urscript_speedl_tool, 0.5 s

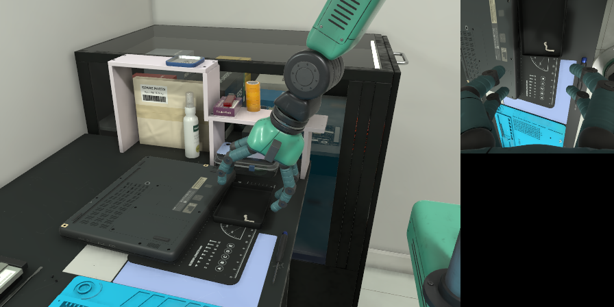R 40 383 647, -34 92 21, 89 38 -23, 91, tips 18 -53 147, 18 54 147, -18 54 147, -18 -54 147. Camera 1280, 0 44 90, 100 0 0

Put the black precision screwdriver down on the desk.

speedl(in_tool([0.018, -0.062, 0.014, 0.15, 0.05, 0.00]), a=5)
rq_move(69)
set_thumb([0.000, 0.000, 0.000])
set_index([0.000, 0.000, 0.000])
set_middle([0.000, 0.000, 0.000])
set_ring([0.000, 0.000, 0.000])
